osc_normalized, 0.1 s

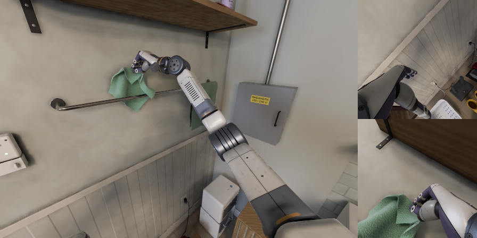R 802 -163 1565, 73 45 -52, 45 26 85, 0, tips 25 41 124, 22 56 127, 6 48 125, -12 47 122, -27 49 109. L 483 137 990, 0 -1 -100, -100 3 0, 96, tips 15 12 123, 21 -106 124, 4 -106 125, -13 -107 122, -28 -104 102. Base. Head -27 23. Camera 133 -41 1598, 82 -42 -39, -45 -89 0

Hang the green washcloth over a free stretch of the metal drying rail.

[0.003, 0.004, -0.072, -0.016, 0.035, -0.005, 1.00, 0.000, 0.000, 0.000, 0.000, 0.000, 0.000, 0.000, 0.000, 0.000, 0.000, 0.000, 0.000, 0.000, 0.000, 0.000, 0.000, 0.000, 0.000, 0.000, 0.000, 0.000, -1.00, 0.000, 0.000, 0.000, 0.000, 0.000, 0.000, 0.000, 0.000, 0.000, 0.000, 0.000, 0.000, 0.000, 0.000, 0.000, 0.000, 0.000, 0.000, 0.000, 0.000]
